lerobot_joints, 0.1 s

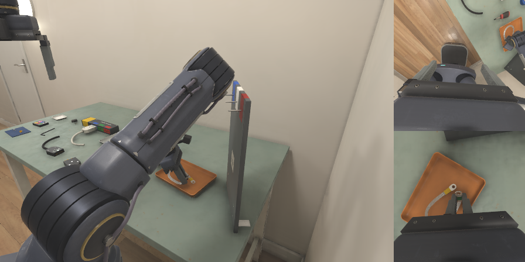R joints 49 46 38 102 -82 71 -34, 404 -440 831, -16 -39 -91, -93 37 0, 12. L joints -51 32 0 63 -13 101 50, 372 -65 1228, 0 0 -100, 0 -100 0, 110. Torso joints 523. Camera -216 -297 1310, 87 -27 -41, -30 -95 -1
{"right_j1.pos": 49.5, "right_j2.pos": 46.1, "right_j3.pos": 37.7, "right_j4.pos": 102.3, "right_j5.pos": -82.1, "right_j6.pos": 70.8, "right_j7.pos": -34.0, "right_grip.pos": 11, "left_j1.pos": -50.5, "left_j2.pos": 31.7, "left_j3.pos": 0.2, "left_j4.pos": 62.6, "left_j5.pos": -12.9, "left_j6.pos": 101.2, "left_j7.pos": 49.9, "left_grip.pos": 100, "t1.pos": 523.1}

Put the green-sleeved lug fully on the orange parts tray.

{"right_j1.pos": 51.5, "right_j2.pos": 45.7, "right_j3.pos": 36.7, "right_j4.pos": 103.3, "right_j5.pos": -83.4, "right_j6.pos": 68.7, "right_j7.pos": -34.6, "right_grip.pos": 0, "left_j1.pos": -50.5, "left_j2.pos": 31.7, "left_j3.pos": 0.2, "left_j4.pos": 62.6, "left_j5.pos": -12.9, "left_j6.pos": 101.2, "left_j7.pos": 49.9, "left_grip.pos": 100, "t1.pos": 523.1}
